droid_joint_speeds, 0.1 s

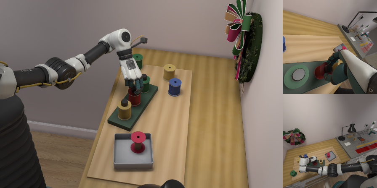R joints 55 -10 37 -40 -107 111, 586 -240 999, 1 -1 -100, -32 -95 0, 33, tips 15 23 124, 24 70 126, 7 71 125, -10 42 57, -22 41 52. Torso joints 446. Base. Camera -198 -976 1945, 55 49 -67, 69 -73 3

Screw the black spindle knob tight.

[-0.74, -0.06, 1.35, -0.31, 0.58, -1.83, 0.63, 0.000, 0.000, 0.000, 0.000, 0.000, 0.000, 0.000, 0.000, 0.000, 0.000, -0.017, 0.050, 0.010, -0.017, 0.030, 0.000, 0.000, 0.000, 0.00]
